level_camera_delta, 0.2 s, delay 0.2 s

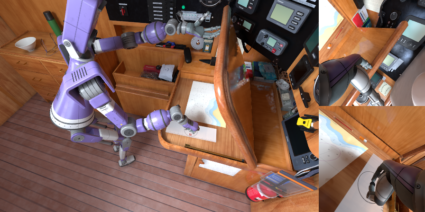R 158 928 508, 0 100 0, 97 0 -23, 4, tips 18 33 106, 18 60 108, 7 45 63, -10 42 56. L 254 363 819, 69 -58 -43, -67 -74 -8, 96, tips 15 12 123, 20 -98 126, 4 -106 125, -13 -107 121. Camera 958, -5 78 62, 100 6 0

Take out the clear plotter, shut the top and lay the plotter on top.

R533440465500500500496t501507496i501493496m500500500r500500500 L500498496500501498499t500500500i501503500m500501500r500500501
